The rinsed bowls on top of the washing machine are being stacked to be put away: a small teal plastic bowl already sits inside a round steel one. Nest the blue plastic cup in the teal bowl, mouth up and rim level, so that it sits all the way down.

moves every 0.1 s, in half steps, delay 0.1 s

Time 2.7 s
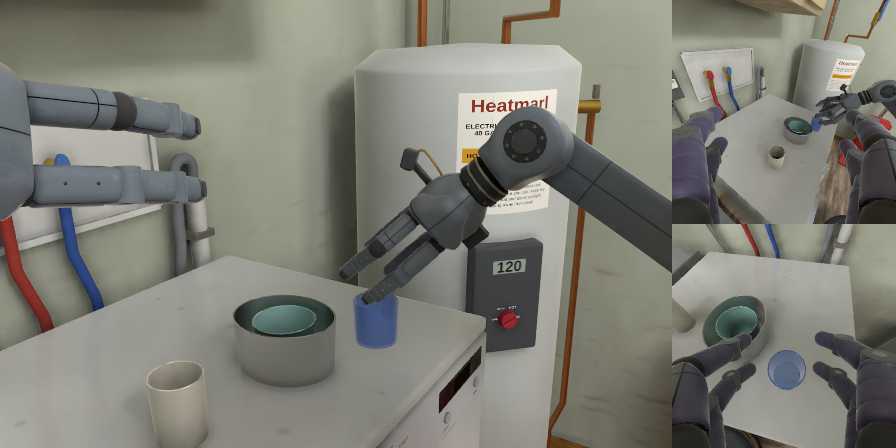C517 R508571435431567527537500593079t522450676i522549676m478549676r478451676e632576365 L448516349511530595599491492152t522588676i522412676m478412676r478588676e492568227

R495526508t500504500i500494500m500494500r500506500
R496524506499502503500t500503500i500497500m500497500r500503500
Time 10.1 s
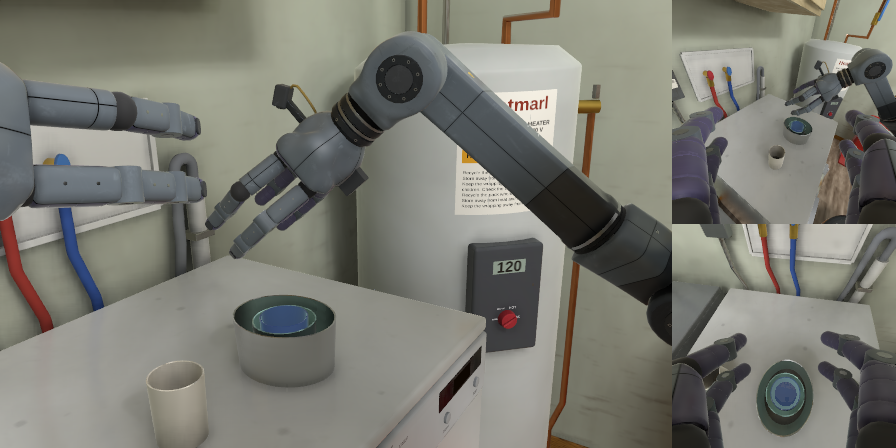C517 R469549424431567529539500592093t522444676i522556676m478556676r478444676e600568399 L448516349511530595599491492152t522588676i522412676m478412676r478588676e492568227

done
